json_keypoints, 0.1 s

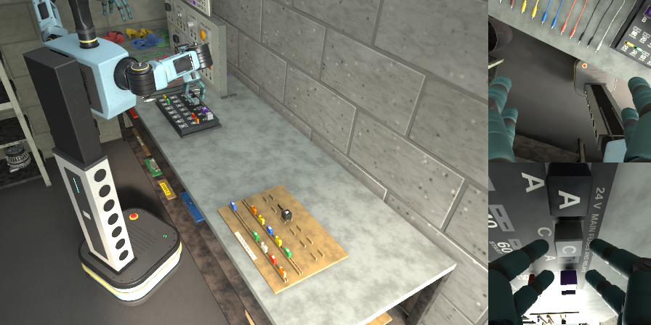R 474 -111 922, -15 -41 -90, 91 -41 3, 39, tips 19 -28 131, 19 27 131, -19 25 130, -19 -25 130. L 401 272 1261, 0 0 -100, 0 -100 0, 112, tips 19 66 131, 19 -66 131, -19 -66 131, -19 66 131. Base. Camera -719 -1222 1828, 64 44 -63, 58 -82 1
{"right": {"points": [492.8, -61.0, 1029.5, 447.2, -98.4, 920.8, 501.3, -123.0, 922.9], "thumb": [18.5, -28.1, 130.8], "index": [18.6, 27.5, 130.6], "middle": [-18.6, 24.8, 130.1], "ring": [-18.6, -25.0, 130.3]}, "left": {"points": [401.7, 272.0, 1381.1, 401.5, 206.1, 1261.1, 401.5, 337.8, 1261.0], "thumb": [18.6, 66.1, 131.0], "index": [18.6, -66.1, 131.0], "middle": [-18.6, -66.1, 131.0], "ring": [-18.6, 66.1, 131.0]}, "base": [0.0, 0.0, 0.000]}

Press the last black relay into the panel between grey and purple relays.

{"right": {"points": [490.2, -65.0, 1047.0, 444.7, -102.5, 938.3, 498.8, -127.0, 940.3], "thumb": [18.6, -27.7, 131.0], "index": [18.6, 27.6, 130.5], "middle": [-18.6, 27.2, 130.9], "ring": [-18.6, -27.5, 131.0]}, "left": {"points": [401.9, 272.0, 1380.9, 401.6, 206.1, 1260.9, 401.6, 337.8, 1260.8]}, "base": [-0.1, -0.1, 0.000]}
